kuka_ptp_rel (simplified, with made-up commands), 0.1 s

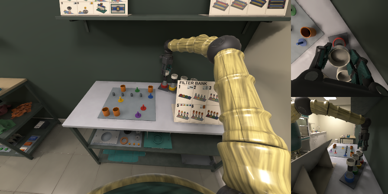R joints 114 27 35 50 -44 -76 -12, 985 -411 176, 0 0 -100, 32 -95 0, 54. Torso joints 637. Base. Head -13 40. Camera 133 -20 645, 75 -17 -64, -22 -98 0

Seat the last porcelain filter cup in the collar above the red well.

PTP_REL {A1 -0.14, A2 0.01, A3 -0.06, A4 0.05, A5 0.01, A6 0.20, A7 0.00}
GRIP(48.6)
